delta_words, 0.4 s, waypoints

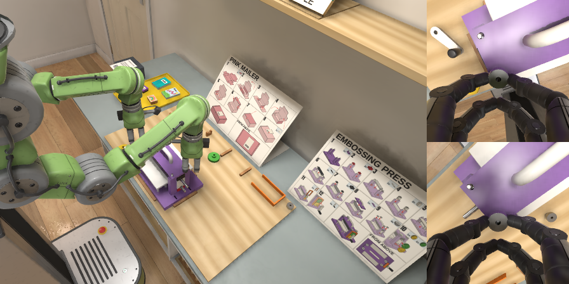R -9 744 553, 0 100 0, -4 0 100, 18, tips 18 -16 146, 18 18 146, -18 3 146, -18 -5 146. L -208 744 662, 0 100 -1, 26 0 -97, 18, tips 18 17 146, 18 -17 146, -18 -5 145, -18 3 145. Base. Camera 895, 7 74 67, 100 -9 0

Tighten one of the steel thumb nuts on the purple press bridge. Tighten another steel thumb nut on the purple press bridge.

R near 4 cw 14 close 15t500532481i500454468m500456461r500544462 L right 1 up 1 away 4 cw 14 close 15t500466480i500547467m500542464r500458463 B500500500
